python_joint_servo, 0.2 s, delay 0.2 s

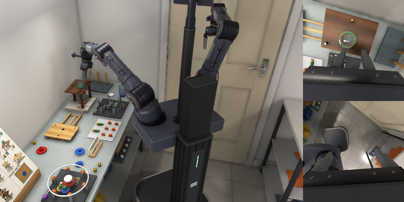R joints 44 -23 18 100 -11 93 -28, 241 -368 509, 0 0 -100, 0 -100 0, 110. L joints 9 61 0 41 -32 69 60, 679 369 236, 11 20 -97, 87 -49 0, 40. Torso joints 581. Base. Camera -1039 692 1165, 74 -37 -56, -44 -90 2
right.servo_j([0.774, -0.403, 0.318, 1.741, -0.187, 1.624, -0.494])
right.gripper.move(0.110)
left.servo_j([0.155, 1.058, -0.004, 0.722, -0.563, 1.198, 1.052])
left.gripper.move(0.040)
torso.move(0.581)
base.move(0.000, 0.000, 0.000)

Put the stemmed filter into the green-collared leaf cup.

right.servo_j([0.774, -0.403, 0.319, 1.739, -0.187, 1.626, -0.494])
left.servo_j([0.038, 1.080, 0.020, 0.879, -0.648, 1.031, 0.991])
left.gripper.move(0.032)
base.move(0.000, 0.000, 0.001)
